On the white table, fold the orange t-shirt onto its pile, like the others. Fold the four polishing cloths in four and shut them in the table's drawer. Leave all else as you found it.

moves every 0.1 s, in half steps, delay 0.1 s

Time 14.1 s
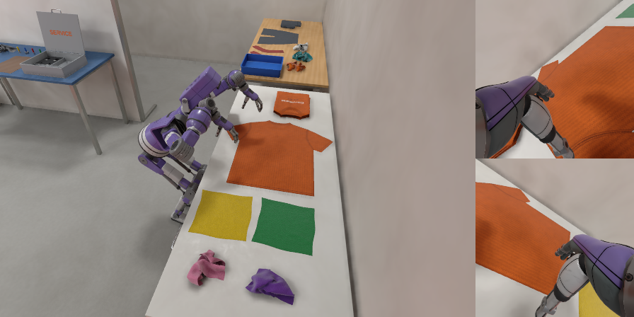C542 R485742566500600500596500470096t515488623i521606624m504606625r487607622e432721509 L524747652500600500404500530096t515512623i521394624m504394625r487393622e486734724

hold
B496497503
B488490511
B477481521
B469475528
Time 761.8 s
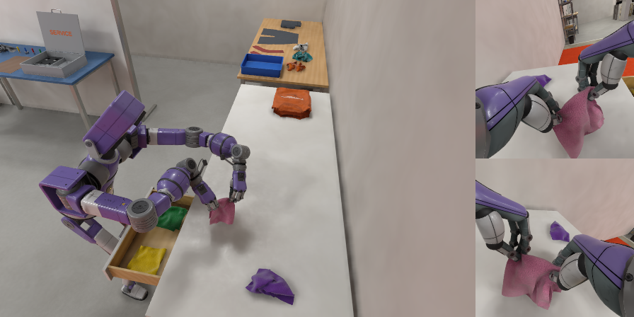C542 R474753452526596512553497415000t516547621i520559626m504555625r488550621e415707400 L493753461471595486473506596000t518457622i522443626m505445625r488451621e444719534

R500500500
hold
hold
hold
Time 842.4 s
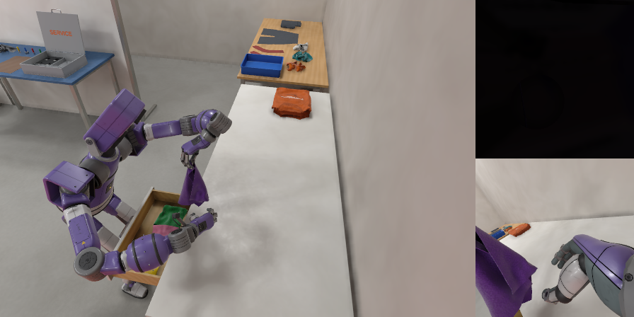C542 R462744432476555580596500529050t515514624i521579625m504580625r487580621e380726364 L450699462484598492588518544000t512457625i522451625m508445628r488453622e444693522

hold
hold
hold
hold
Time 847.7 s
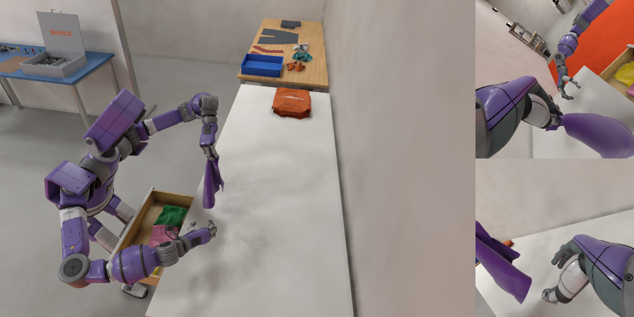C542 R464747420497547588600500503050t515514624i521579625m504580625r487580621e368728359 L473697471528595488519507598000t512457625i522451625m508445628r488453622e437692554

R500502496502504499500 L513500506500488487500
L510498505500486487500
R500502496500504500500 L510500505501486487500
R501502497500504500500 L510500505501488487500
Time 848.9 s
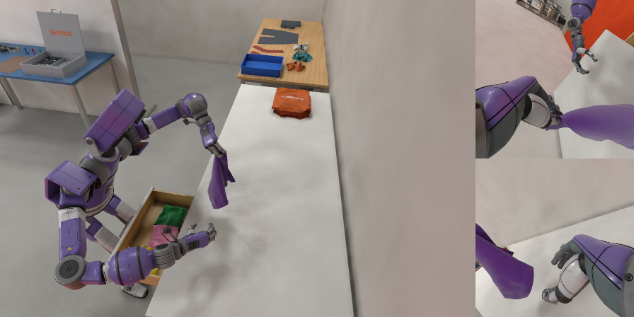C542 R464748418504544590600500495050t515514624i521579625m504580625r487580621e365728358 L480697474554584500493505600000t512457624i522451625m508445628r488453622e434691560

R502500499502504499500 L508500504500488487500
R500500500
hold
hold
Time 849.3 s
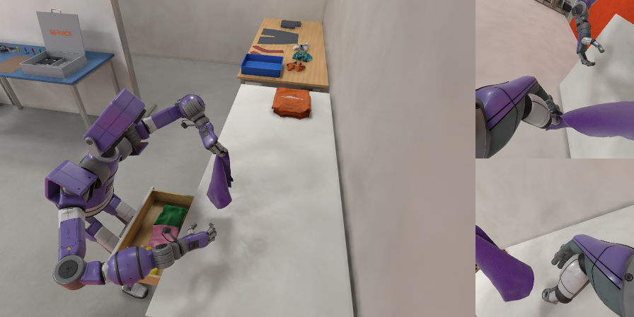C542 R464748418507543590600500493050t515514624i521579625m504580625r487580621e365728358 L482697475560580504487506599000t512457624i522451625m508445628r488453622e433691561

hold
hold
hold
L501500502501498497500
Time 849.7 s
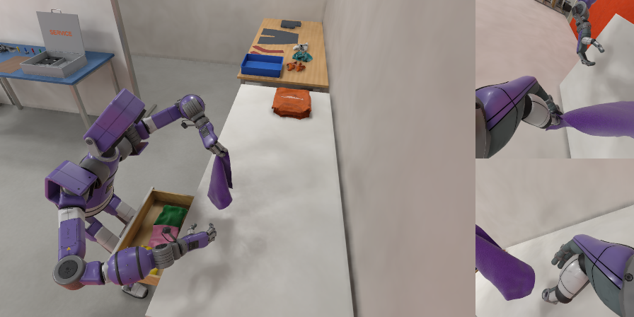C542 R464748418507543590600500493050t515514624i521579625m504580625r487580621e365728358 L482697475560580504487506599000t512457624i522451625m508445628r488453622e433691561

R500500500501502502500 L503502503500494494500
R500502500 L505502502501490491500
R502502499502502499500 L505502502503488490500
R502504499502502499500 L505500502505486490500
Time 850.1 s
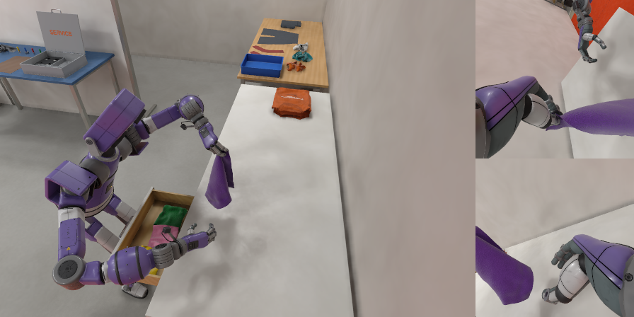C542 R464748418507543590600500492050t515514624i521579625m504580625r487580621e364728358 L483697476563577507482506598000t512457624i522451625m508445628r488453622e433691561

R502502499502504499500 L505500502505486492500e498482494
L505500502508486493500
L505500502508486493500
R500502500502502499500 L507502502508486493500
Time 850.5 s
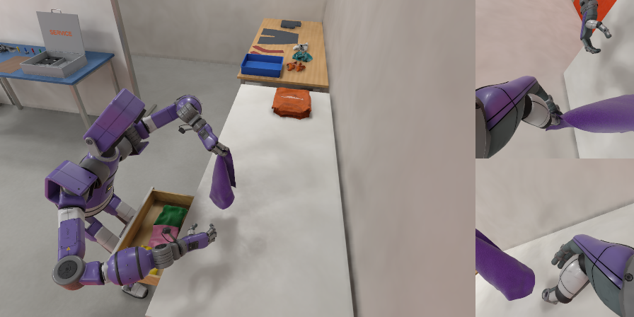C542 R465748418509542590599500490050t515514624i521579625m504580625r487580621e364728357 L484697477567572518472502596000t512457624i522451625m508445628r488453622e433688559

L507502502508486493500
R500502500500502500500 L505502502507484491500
R501502502500502500500 L505500502507484491500
R503502501502504499500 L505500502508486493500
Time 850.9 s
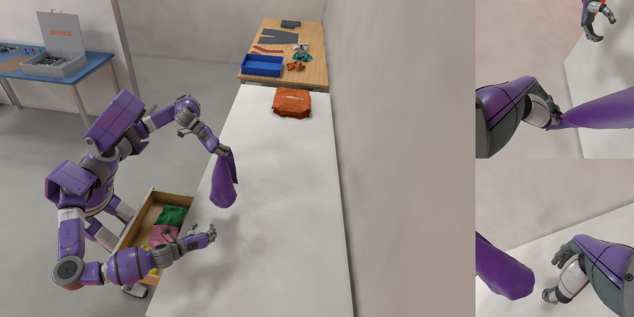C542 R465749418511541590599500489050t515514624i521579625m504580625r487580621e364729357 L485697478568567529462499592000t512457624i522451625m508445628r488453622e434686555

L507500502508486493500
R500502500 L507500502506486493500
R501502502503502501500 L505502502508486493500
L505502502508486493500
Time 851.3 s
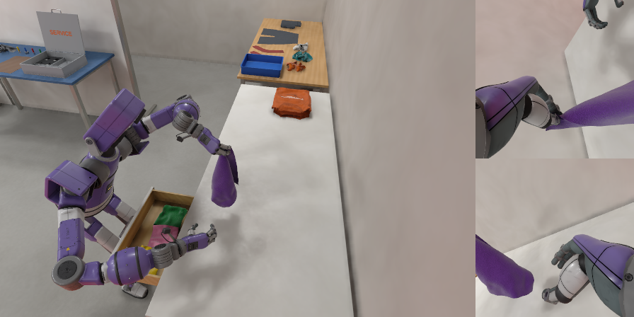C542 R465749418512540591599500487050t515514624i521579625m504580625r487580621e363729357 L487697479568562539452496588000t512457624i522451625m508445628r488453622e435684552

R503502501500502500500 L505502502507486491500
R503502501500502500500 L507500502508486493500
R501502502502502499500 L507500502508486493500
R501502502502504499500 L505502502508486493500
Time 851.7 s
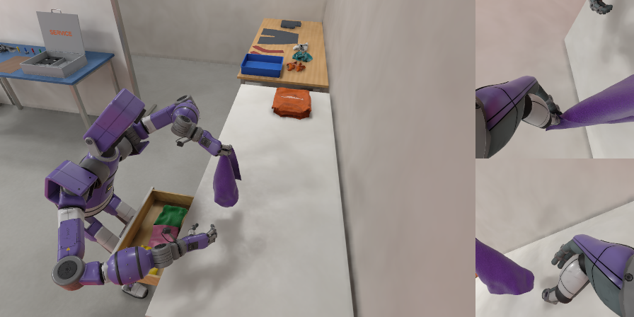C542 R466749419513539591599500485050t515514624i521579625m504580625r487580621e363729357 L488697480567556550443494582000t512457624i522451625m508445628r488453622e437683547

L505502502508486493500
R501500502502502499500 L505500502505484492500
L507502502507486491500
R501502502500502500500 L504502500508486493500
